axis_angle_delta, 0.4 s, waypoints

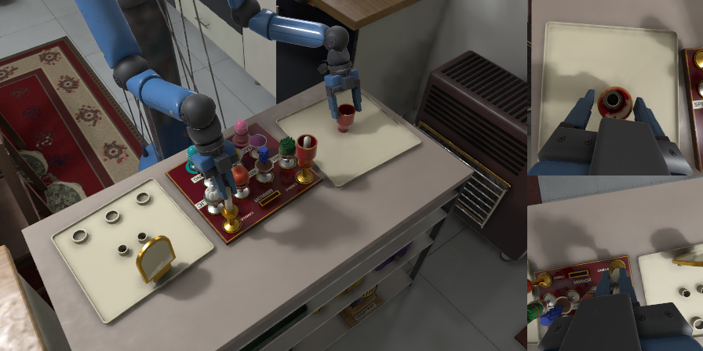R 637 -189 169, 35 0 -94, 0 -100 0, 17. L 554 321 81, 46 -12 -88, -26 -97 0, 72. Base. Camera 1229 -521 1029, -51 38 -77, 62 78 -2

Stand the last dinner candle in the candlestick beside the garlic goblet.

right position: -0.1 0.0 -0.1; rotation: 0.59 0.80 0.00 0.5; gripper: 3.9
left position: 0.0 0.0 0.1; gripper: 5.1
base: 0.0 0.0 0.0
